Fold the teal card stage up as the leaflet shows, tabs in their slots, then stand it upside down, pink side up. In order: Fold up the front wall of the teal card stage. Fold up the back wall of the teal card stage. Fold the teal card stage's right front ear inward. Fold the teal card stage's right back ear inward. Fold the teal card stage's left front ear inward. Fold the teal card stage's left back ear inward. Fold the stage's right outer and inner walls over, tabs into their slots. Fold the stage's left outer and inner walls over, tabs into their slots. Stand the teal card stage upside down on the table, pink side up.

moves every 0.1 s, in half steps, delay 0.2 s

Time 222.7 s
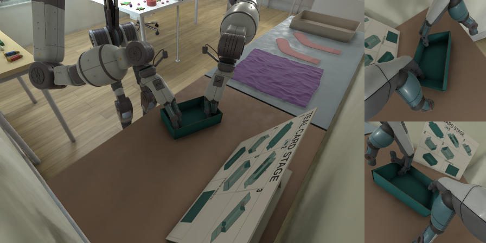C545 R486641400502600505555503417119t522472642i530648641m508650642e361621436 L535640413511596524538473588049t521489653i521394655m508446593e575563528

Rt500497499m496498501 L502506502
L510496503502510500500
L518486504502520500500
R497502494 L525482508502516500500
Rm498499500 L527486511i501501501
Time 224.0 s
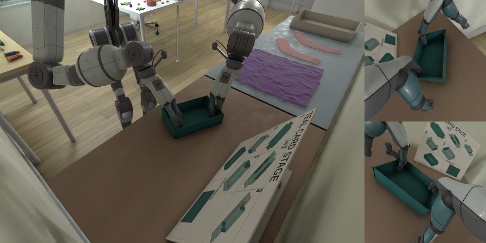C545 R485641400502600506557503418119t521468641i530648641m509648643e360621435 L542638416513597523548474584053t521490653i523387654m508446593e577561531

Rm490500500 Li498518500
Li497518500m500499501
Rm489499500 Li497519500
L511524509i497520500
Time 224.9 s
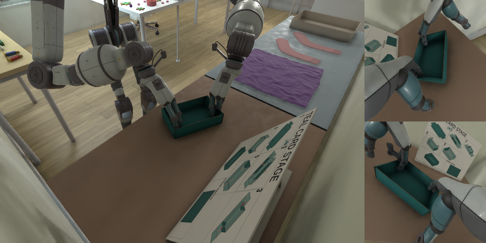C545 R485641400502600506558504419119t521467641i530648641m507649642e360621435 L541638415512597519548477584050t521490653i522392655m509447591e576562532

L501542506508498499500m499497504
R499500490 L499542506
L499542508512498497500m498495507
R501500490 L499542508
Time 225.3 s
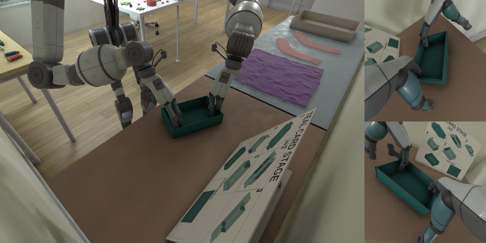C545 R485641401502600506558504419119t521467641i530648641m504649642e360621435 L540639414510598515549482585048t522490653i521395655m509448589e576563534

Rm494499500 L503542508
R501500492 L507540509514498497500i500512499m500497505
Rm495500500 L505540510i500511499
L505540510512500499500i500510499m500497506
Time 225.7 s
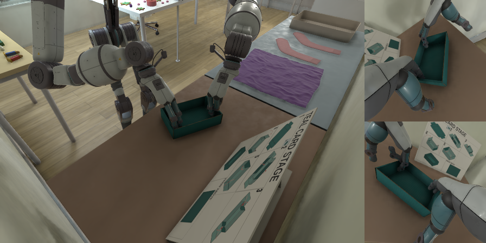C545 R486641401502600506557504418119t521467641i530648641m503648643e360621435 L539639413510599514548483586046t522490653i521400655m508446592e576564534

Rm496500499 L505530510i500508499
R501502492 L505520510i500506499
R503500492m497500499 L505506508512498499500i500504499e503490488
R503500494m497501500 L505496506i500504500m500499504e503486490
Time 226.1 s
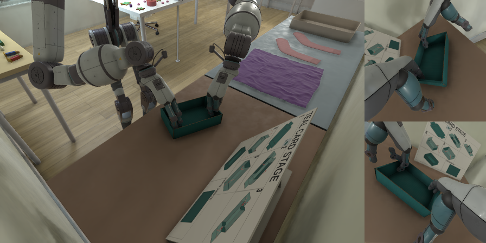C545 R486641401502600506557504418119t521468641i530648641m503648643e361621435 L539640413510599513549484586046t522489653i521401654m508444593e576564534

L504496504i500504500
Rm498501500 Li500504500m500501501
Li500504500m500501499
Rm499500500 Lm500501498
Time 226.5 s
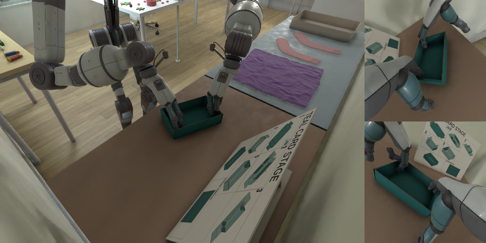C545 R487641400502600506556503417119t521468641i530648641m503648642e361622435 L539638414510598516548481586049t522489653i521398654m508443597e577562533

Li500503500m500500499
R500502498 L504508496506502497500m500500499
R502500500m499501500 L503512492512504495500i500502500m500500498
L501518492514504495500m500501498
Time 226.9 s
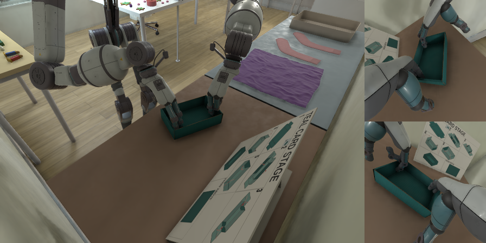C545 R486641400502600506556504417119t521468641i530648641m505648642e361621435 L539638414511598517548480585048t521489653i521397654m508444596e576562533

R500502498 L500524496512502495500i500501501m500501498
Rm499500500 L502528500508500495500i500499501
L504530504i501497500m500501501
L505528506i501497499
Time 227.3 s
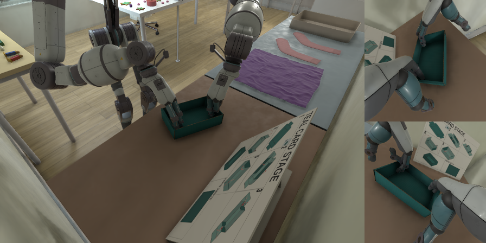C545 R487641400502600506555504417119t521468641i530648641m506649642e362621436 L539639413514596523550473582047t521489653i521399655m508445592e575562527

Lm500500504
Rm496499500 Li500498500
Rm495499500 Lm500499505
Lm500499506
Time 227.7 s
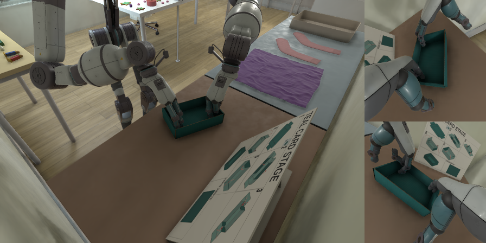C545 R487641401502600506556504417119t521467641i530648641m508649642e362622436 L539640412516596523550473582048t521489653i522395654m508447589e575562526

Rm494499500 L507522507
L507528507m500499507
Rm493499500 L507534505m500499507
Lm500498508
Rm493499500
Rm493499500 Lm499498509
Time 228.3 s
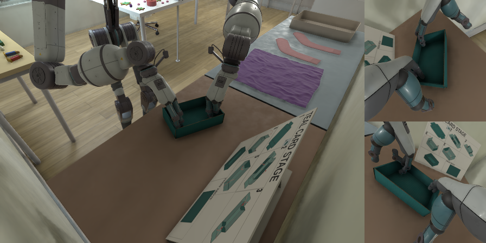C545 R487641401502600506556504418119t521467641i530648641m508649642e362621435 L539640412516596522550473582048t521489653i522395655m509447590e575562526

Rm493499500
Rm493499500 Lm499497510
L505534508506498503500
R501500494m493499500 L503536506505498506500m500496511
R503500494 L499536506503498506500
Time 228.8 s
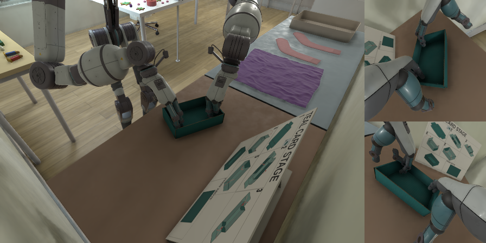C545 R487641401502600506557504418119t521467641i530648641m506649642e362621435 L539640412516596521550474583048t521489653i522395655m508447590e575563527

R506502495 L499538506503498506500m499496511
Rm495499500 L499538506502498504500m499496511
R502502496 L503536508502498504500
R501502494m496499500
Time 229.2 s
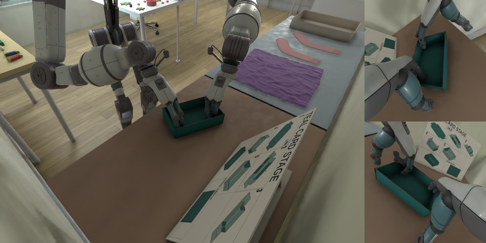C545 R487641401502600506556504417119t521467641i530648641m504648642e362622435 L537641411513598518550478584048t521489653i522394655m509446592e575564528

hold
R501502494m497500500
L507534507
Rm498500500 Lm499498509
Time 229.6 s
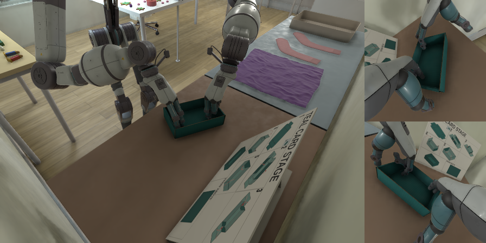C545 R488641401502600506556504417119t521467641i530648641m504648642e363622436 L537641411513598516550480584049t521489653i521395655m509446592e575564529

L507532507
R501502494m498500500 L510522501506504503500
R504502496m498501500 L516512496502510504500
L520502496499508506500i500499500m500499509
R504502498m499500499 L518496504493502509500m500499507
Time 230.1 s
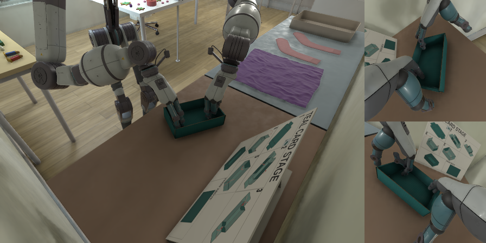C545 R488641401502600506556503417119t521468641i530648641m504648643e363622436 L537641411512598516552480583049t521489653i522394655m508446593e575564529

L519500510489500511500m500499505
L519504514487500511500m500501503
L515504509493500509500
Rm500501500 Lm500501500
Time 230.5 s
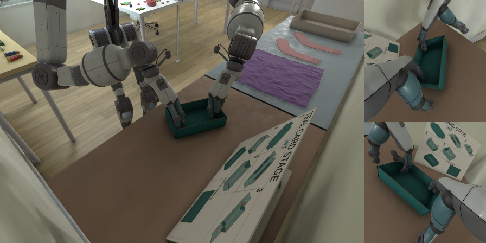C545 R489641401502600506555504417119t521468641i530648641m505648642e364622436 L540639411508599509555488582050t521489653i521394655m508445601e576564533

Lm501501496
Rm502500501 L498504500
Li500501500m500500494
Lm500499494
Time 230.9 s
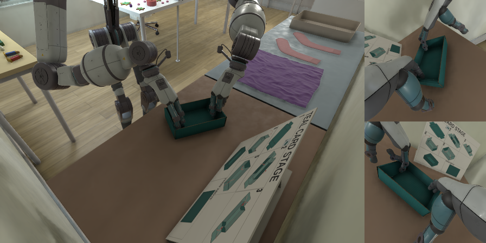C545 R488641401503600506554504416119t521467641i530648641m505649642e364622436 L542639412505600507556491583049t521489653i521394655m509446599e576565536

L500504502
R500502502 L500504502e502494502
Li500501500
hold
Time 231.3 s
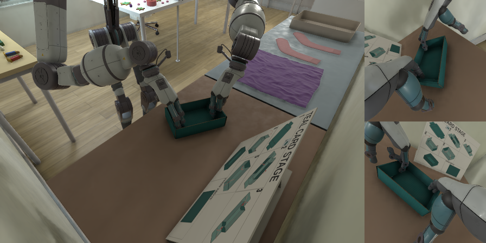C545 R489641401503600506554503416119t521467641i530648641m506649643e364622436 L542640412505600507556491583049t521489653i521394655m509445593e576565536

hold
hold
R498502500m499500499 L507506493500504500500i500501500
L515512487500508500500
L511520487i500502500
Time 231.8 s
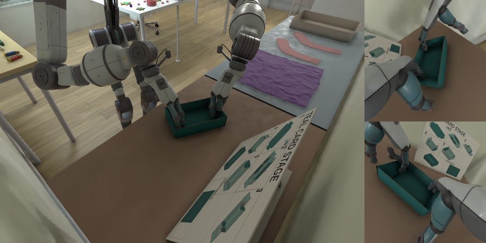C545 R489641401503600506554504416119t521467641i530648641m506649643e364622436 L542640412505600507556491583049t521489653i521394655m509445593e576564536

Rm499500500 L506528495
L502532502i499500500
L504536504i500499500m500500503
R502504498 L505536506
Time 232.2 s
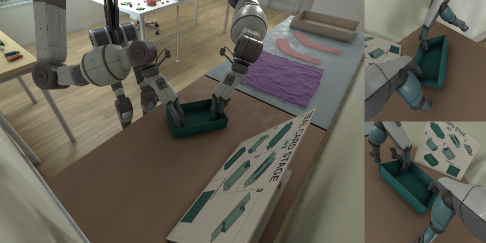C545 R488641401503600506555503416119t521467641i530648641m506649642e364622436 L543641410505600506559492581048t521489653i522395654m509446591e575565534

Rm498499501
Lm499499505
Rm498498501 Lm499499506
Rm498498501
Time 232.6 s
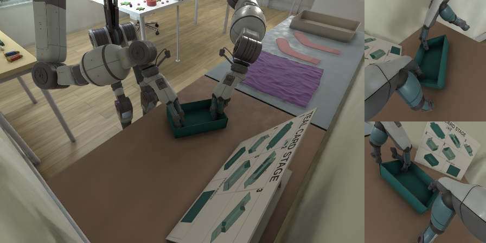C545 R488641402503600506555503416119t521467641i530648641m506650642e364622436 L543641409505600503559494581048t522489653i522395655m509446590e575566535

L503538506m500499506
Rm498498501 L501540506m500499506
Rm498497501 L501540506m500499507
L501540506m500498507
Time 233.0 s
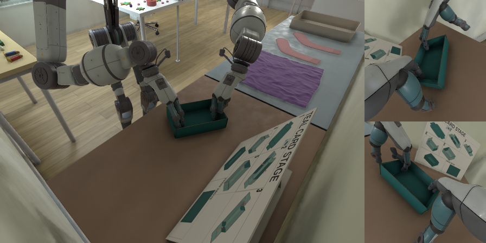C545 R488641402503600506555503417119t522467641i530648641m506649642e364622436 L543641409505600503559495581048t522489653i522394654m508447590e575566535

Lm500498507
Lm500497508
L500540504m499497508
hold
R504502498500504500500 Lm499497509
R513502507500518500500 L501540506
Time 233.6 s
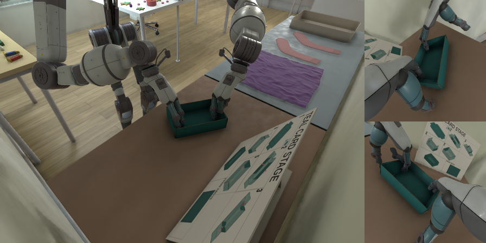C545 R488641402503600506555503417119t522467641i530648641m506649642e364622436 L543641409505600502558495581048t522489653i522394654m509447591e575566535

R522502520500532500500m499499500 L502538504512502499500m500497509
R529500527500540500500e562528536 L510526495512508499500
R527500528500538502500 L517512486514512499500m500496509
R519500514500526502500 L519500486516508496500
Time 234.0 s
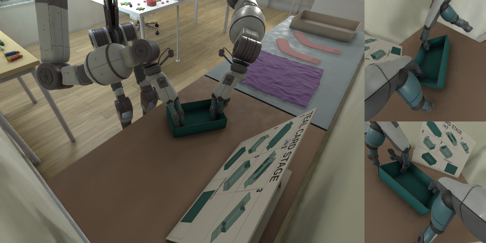C545 R490641404504600505546503411119t522467641i530648641m505648643e368625440 L543641409505600503559495581048t522489653i522394654m508447592e575566535

R508502503m500501500 L515490493516504494500m500497505
R498502498 L516490500512500495500m500498504
R494500501 L519490506m500501501e505482493
Rm500501500 L519496508m500500498
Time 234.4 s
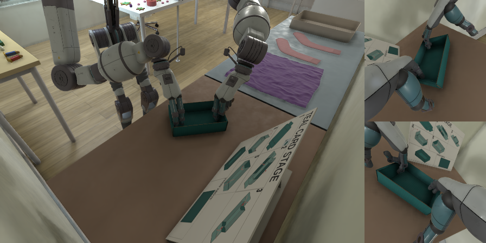C545 R494641407504600505528504404119t522468641i530648641m505647643e377628445 L546640407508599508563489577050t521489653i522394654m508443599e575565530

R498502500m498501500 L517502506i499504500m500501496
R498504498 L512510503m500500496
L508516501i499507500m500501496
Rm495501499 L504520502m500501496
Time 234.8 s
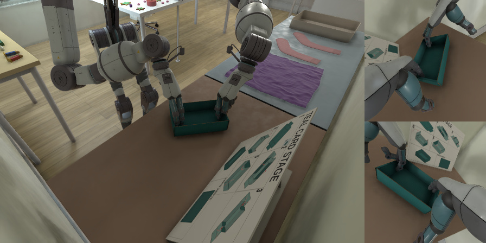C545 R493641408504600505530503405119t522468641i530648641m509648643e376628444 L549638408509599510563486576052t521489653i522390654m508443598e576563529

Rm494501499 L504522504i499508500m500502496
L504526504i498508500m500502496
Rm493500499 L505530506m500503496
Li498507500
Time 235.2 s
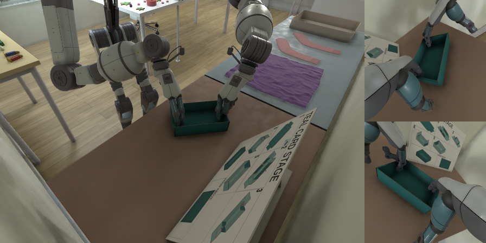C545 R493641408504600505530504405119t522468641i530648641m509649642e376628444 L549639408508599509563487576051t521490653i522392654m508444594e575563529

Rm492500500
Rm492500500 L507528509i498505500m499501499
Rm491500500
hold
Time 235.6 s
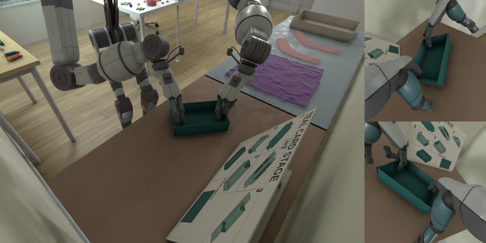C545 R493641408503600505531504405119t522468641i530648641m508649642e376628444 L548640407508599508564489576048t522490653i522396654m509446592e575564530

Rm492499500 L509516509i498504500
L509504509
L515496509i498504500m500501500
Rm492500500 L521492506
R494500497 L521492506
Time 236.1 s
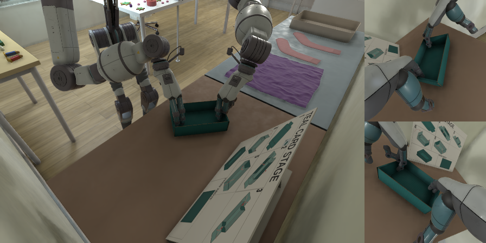C545 R494641408503600505531504405119t522467641i530648641m506648642e376628444 L549639408508599509564488576049t522490653i521393655m508446592e575564530

L518498504i499510501m501499501
L515510505i499511501
Rm493500499 L512518503i499514500m500499501
L508524503i499516500
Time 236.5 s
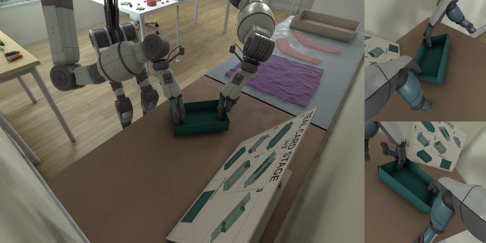C545 R494641408504600505532504405119t522468641i530648641m505648643e376628444 L551638408508599510564487576052t521490653i521387654m509446592e576563530

Rm493500499 L508522503i499517500
L509526505i499517500
L507532505i500517500
R495504494 L503534506i500518500e498502498
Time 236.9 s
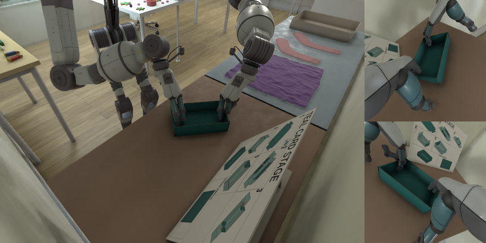C545 R494641408503600505532504405119t522468641i530648641m506648642e376628444 L551640408508599509564488576051t521490653i521390654m508446593e575564530

R497504494 L501536506
R499502494 L499538506i500517500m500498502
R501502494m493501499 L495540507
L495540507
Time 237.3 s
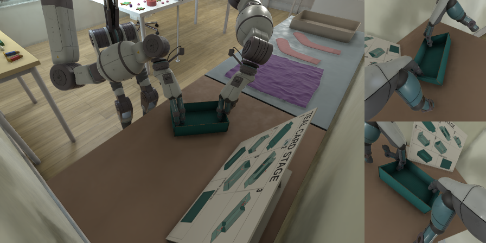C545 R494641408503600505532504405119t522468641i530648641m506648642e376627444 L550640407507600507563491577048t521490653i521394655m509447591e575564530

R502500496m495501500 L493540507
R502500496 L495540507
Rm497501500 L495540509m499496503
Rm498500500 L497540508
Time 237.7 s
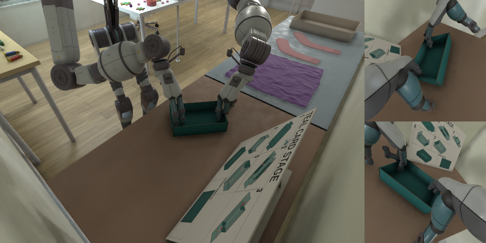C545 R494641408504600505530504405119t522468641i530648641m502649642e377628444 L548640407506600505563492577048t522490653i521395655m509448591e575565531

Rm499500500 Lm499496504
Rm500500499 Lm499496505
Li500513499
Rm501501499 Lm499496506
Rm501501500 Lt500501500i500512499m499495506
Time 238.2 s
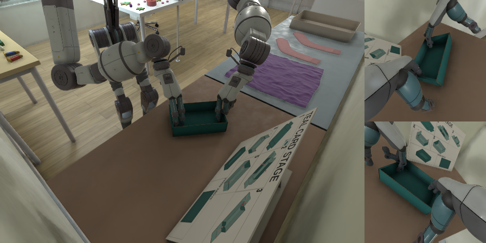C545 R494641408504600505529504404119t522468641i530648641m502649643e377628445 L548640407506600505562492578048t522490653i521395655m509447590e575565531

Lt500505500i499508500m499495506
R504502496m501500500 Lt500508500i499504501m499494506
Li499503501m499494507
Li499503501
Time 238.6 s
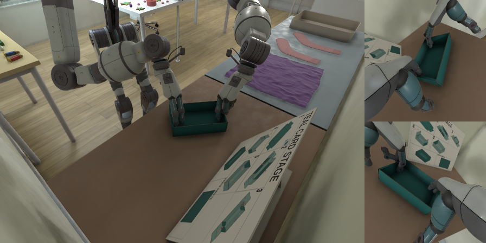C545 R494641408504600505529504404119t522468641i530648641m504649642e377628445 L548640407506600505562493578050t521491653i521394654m509447591e575565531

Rm501500500 Li499503500
Li499504500
L494540505i499504500
R506502495 Lm499497503
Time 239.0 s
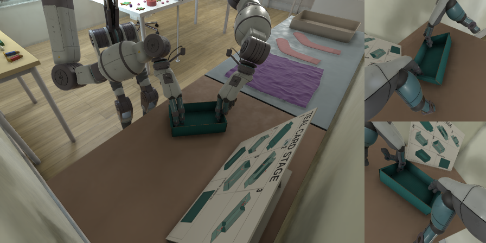C545 R494641408504600505528503404119t521467641i530648641m505649642e377628445 L548640407506600505562493578060t521497653i521389655m509445594e575565532

L494540505i500504500
R506504497 L494540505m499497502
Li499504500
Li499503500m499498501
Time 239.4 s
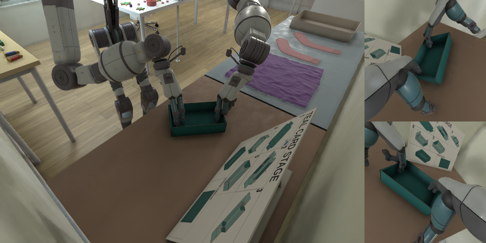C545 R494641408504600505528503404119t521467641i530648641m506649642e378628445 L548640407506600505562493578061t521498653i521388655m508444595e575565531

hold
Li498503501
Lm500499501
L495540507
R503502494 Li498503500m500499500
R503502492 Lm499500500
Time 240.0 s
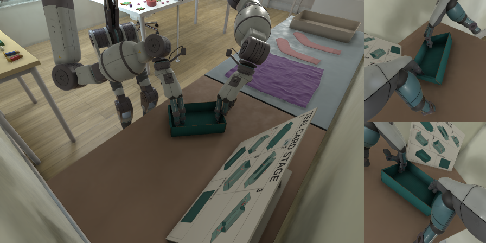C545 R494641408504600505528503404119t521467641i530648641m506649642e378628445 L548640407506600505562493578061t521498653i521387655m508444595e575565531

R503504492
Lm500501500
hold
Li499501499m500500499
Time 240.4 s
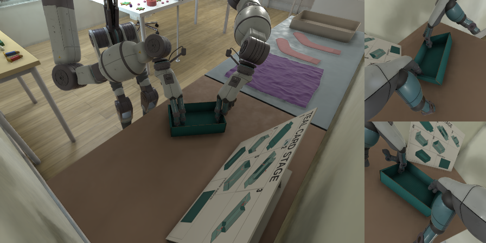C545 R495641407504600505528503404119t522467641i530648641m506649642e378628444 L548640407506600505562492578061t521498653i521388655m508445594e575565531

Lt500496500i500498499
L499538508515502493500t500493501i501497500
L497536506519502490500t500494500
L495536507521502488500t500497500i501505500m500500499
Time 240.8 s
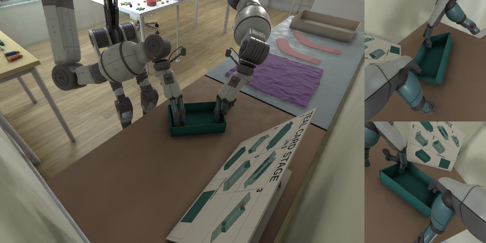C545 R494641407504600505528503404119t521467641i530648641m506649642e378628445 L547640407507600505562492578059t522496653i521387654m508446594e575565531

L495536507521502488500t500491500i501515500m500500497
L493536507521502488500t500481500i501523500m500501496
L493536507521502490500t501476498i502526499m500500496
L495538509t500507500i499501500m500499503
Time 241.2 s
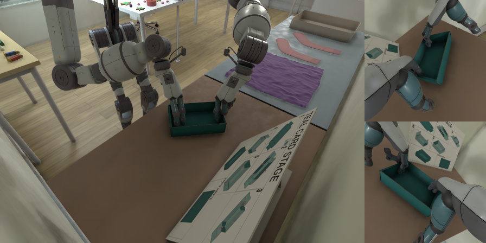C545 R494641407504600505528503404119t522467641i530648641m506649642e378628445 L547640406511599510562485577047t522487653i522392655m509447590e575564528

L497538510i498497499m499498506
R504502498 Li498495499m499497508
L497540508m499496507
hold
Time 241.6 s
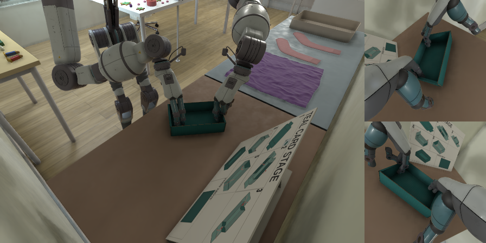C545 R495641407504600505528503404119t522467641i530648641m506649642e378628444 L546639406513598513561482577044t522487654i522394655m510450588e574563525

Li499500500m498495506
hold
Li498506501m499494506
Li497511501m499494506
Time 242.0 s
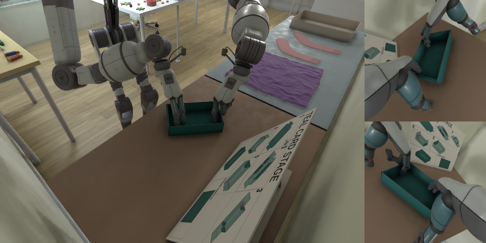C545 R495641407504600505528503404119t521467641i530648641m506649642e378628445 L546640406513598513562482577052t522490654i523387654m509448591e574563525

Li497516501m499493506
Li497520501
Li497523501
Li497526501
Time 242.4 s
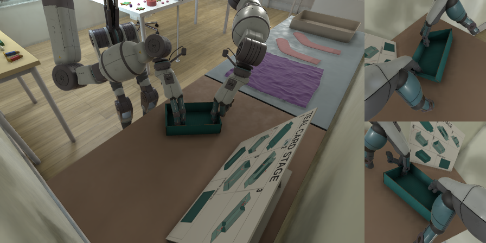C545 R495641407504600505528503404119t521467641i530648641m506649642e378628444 L546641407511598514562482576056t522490653i523380653m508446593e574564525

Li497528501m499494505
Li497531500
Li497534500
Li497536499
Li498538499
Li498540498m499494506
Li498542498
Li499544497m499493507
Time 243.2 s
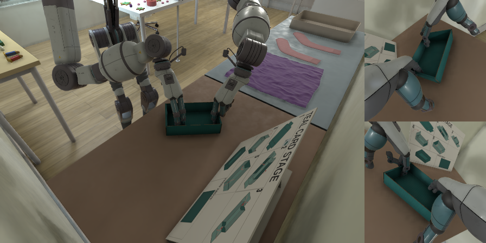C545 R495641407504600505528503404119t521467641i530648641m506649642e378628444 L546641407510599514562483576055t522490653i523382653m508446592e574564525

Li499546496
Li500548496
Li500549495m499492508
hold
hold
Lm499491509
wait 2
Lm498490509
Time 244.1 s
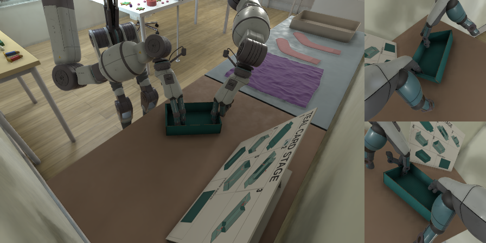C545 R495641407504600505528503404119t521467641i530648641m506649642e378628444 L545641406509599513563484576054t522490653i522383654m509447592e574564526

L503526506
Lm498490510
hold
Lm498489510
Li501549495
Lm498488510
Li500549495
hold
Lm498488510
hold
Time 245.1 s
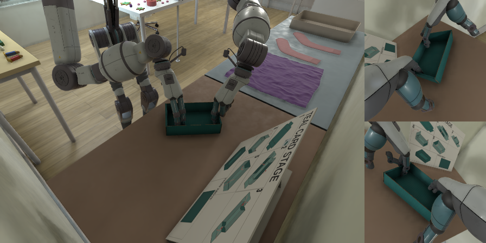C545 R495641407504600505528503404119t522467641i530648641m506649642e378628444 L545641407508599513563484576055t522490653i521383653m509447592e574564526

Lm498488510
Li500550494
hold
Li499550494m499488511
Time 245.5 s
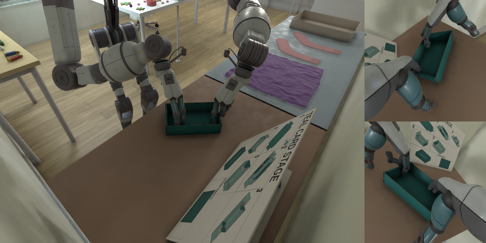C545 R495641407504600505528503404119t521467641i530648641m506649642e378628444 L546641406508599514562485577055t522490653i522383653m508446592e574564526

Lm499487511
hold
hold
hold
hold
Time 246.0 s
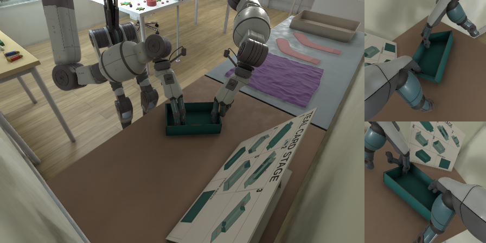C545 R495641407504600505528503404119t521467641i530648641m506649642e378628444 L545641407508599513563485577055t522490653i521382653m509446593e574565526

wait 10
Lm497487511
hold
hold
hold
Lm501488510
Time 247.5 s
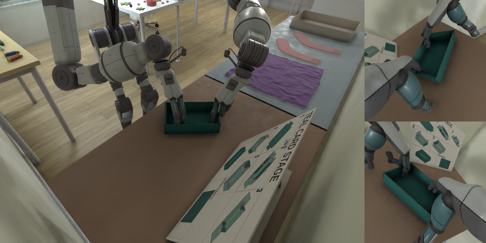C545 R495641407504600505528504404119t521467641i530648641m506649642e378628444 L546642406507599514562485577056t522490653i526382654m506445593e574565526

hold
hold
hold
Lm501488509
